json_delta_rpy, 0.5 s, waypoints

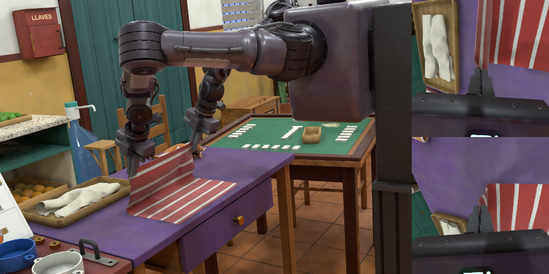R 593 -68 922, 41 10 -90, -91 0 -42, 2. L 574 243 938, 42 -11 -90, -91 1 -42, 1. Base. Camera -408 1166 1341, 59 -77 -24, -81 -58 -11

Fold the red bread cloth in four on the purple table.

{"right": {"position": {"x": -49.1, "y": -2.1, "z": -21.2}, "rotation": {"roll": -0.4, "pitch": -7.1, "yaw": -0.5}, "grip": 0.00}, "left": {"position": {"x": -53.3, "y": -2.7, "z": -24.2}, "rotation": {"roll": 0.8, "pitch": -7.0, "yaw": 0.4}, "grip": 0.00}}
